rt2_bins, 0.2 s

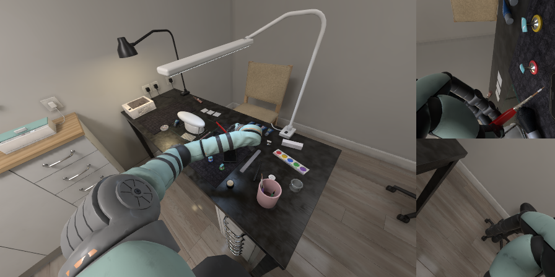R 446 -230 137, 0 0 -100, 100 0 0, 81, tips 13 -10 103, 18 89 104, 3 90 105. L 570 431 106, -22 73 -65, -90 -40 -15, 5, tips 13 -29 105, 20 -46 106, 6 -48 106. Base. Head 46 35. Camera 143 64 586, 46 59 -66, 71 -69 -12

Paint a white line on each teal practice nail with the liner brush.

0 128 128 128 128 128 128 0 128 128 128 128 128 128 128 128 128 105 155 126 129 125 127 255 128 128 128 128 128 128 128 128 128 128 128 128 128 128
